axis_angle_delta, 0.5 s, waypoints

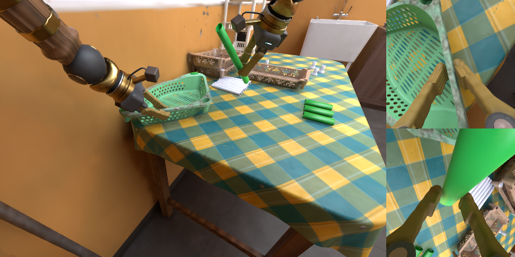R 616 -286 147, 45 13 -88, 87 -30 39, 30. L 576 -35 47, 20 -66 -73, -97 -3 -23, 8. Camera 172 -21 297, 77 -19 -61, -24 -97 0

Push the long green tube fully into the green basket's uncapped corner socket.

right position: -2.6 9.3 0.3; rotation: 0.84 -0.17 -0.52 29.2; gripper: 0.0
left position: 0.0 0.1 -0.2; rotation: -0.18 0.92 0.35 1.1; gripper: 0.0
